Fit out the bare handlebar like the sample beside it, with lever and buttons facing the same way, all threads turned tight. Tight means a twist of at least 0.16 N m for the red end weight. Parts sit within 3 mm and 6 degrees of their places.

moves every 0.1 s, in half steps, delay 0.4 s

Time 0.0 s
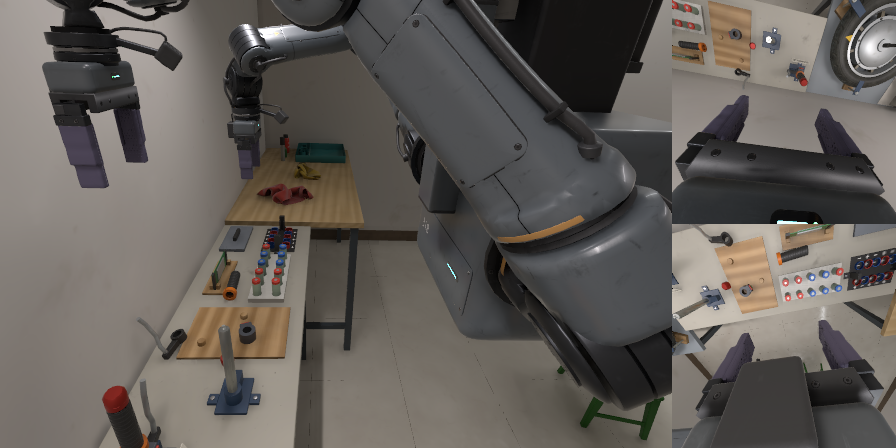C527 R447573467500600500497500600094e519490483 L428539361500600500503500400094e498483328

hold
L507500500
L521500500e510480473
L541500499e517466450
L561500501e520462435
L559498502e515470443
L543498503e509482460
L524500502e504492479
L509500499
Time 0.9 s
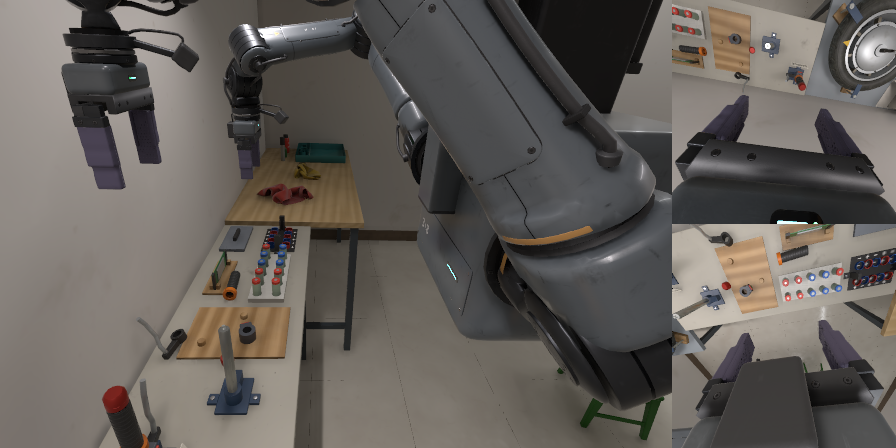C527 R447573467500600500497500600094e519490483 L433539361500600500503500400094e500479322

L502500499
hold
hold
B501497500
B503488500
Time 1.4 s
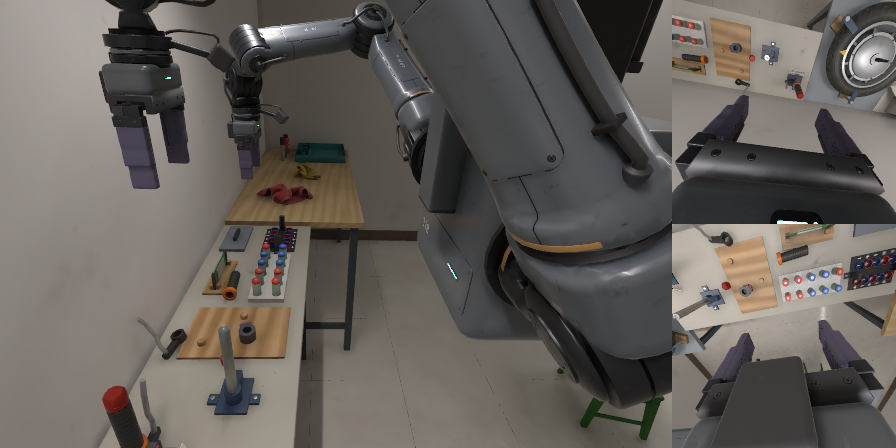C527 R447573467500600500497500600094e519490483 L443539362499600500503500400094e503475312

B507477500
B511466500
B513457500
B515449500
B517444500
B518441500
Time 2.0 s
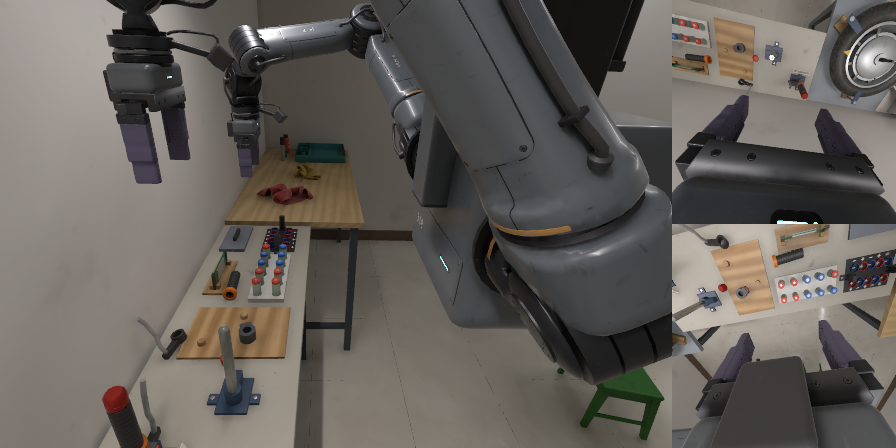C527 R445573473500600500497500600094e517490488 L441539369500600500503500400094e501475317

B518440500
B517441500
B516445500
B515451500
B513458500
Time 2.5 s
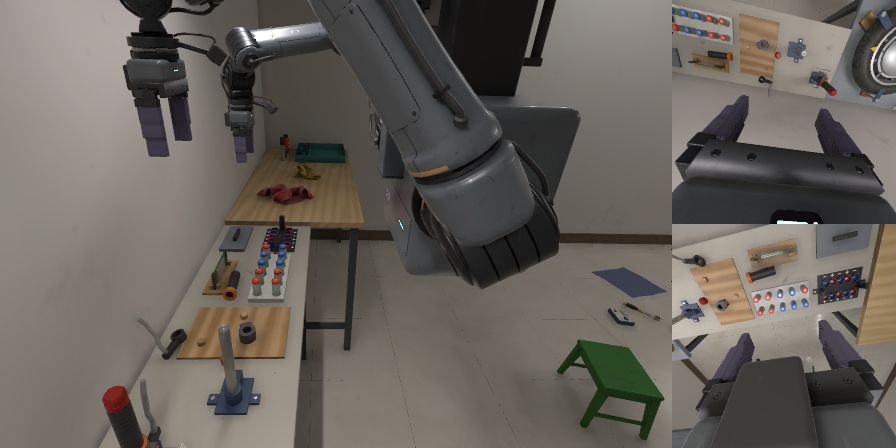C527 R434573504500600500497500600094e508490516 L431539399500600500503500400094e492475346

B510467500
B506478500
B503489500
hold
hold
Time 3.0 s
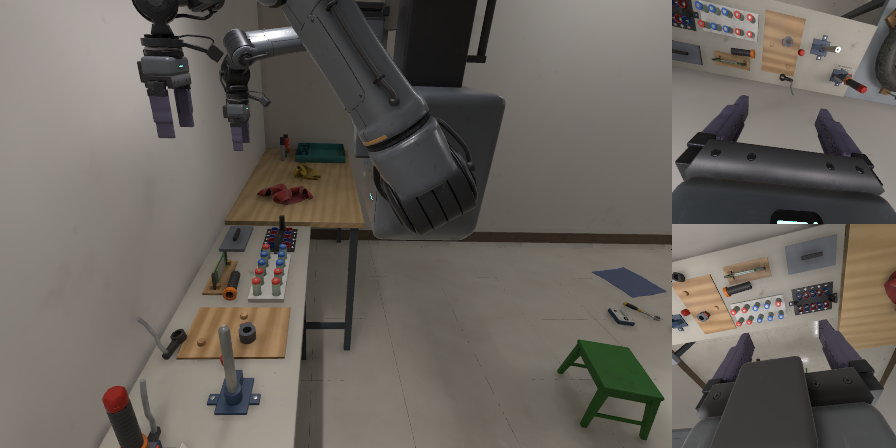C527 R425572532500600500497500600094e499490545 L421539427500600500503500400094e482475375

hold
hold
hold
hold
L495518496501500502497
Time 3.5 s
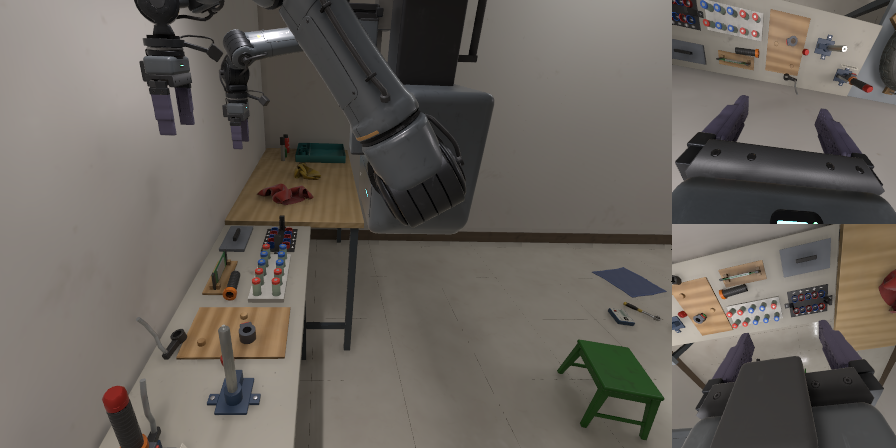C527 R424573535500600500497500600094e497490552 L420539430500600500503500400094e480475381

L489538490503502505490
L484568481503502510500
L478594474505502513485e456536417
L472608472509504516500e459542418
L471614471507504517492e457554423
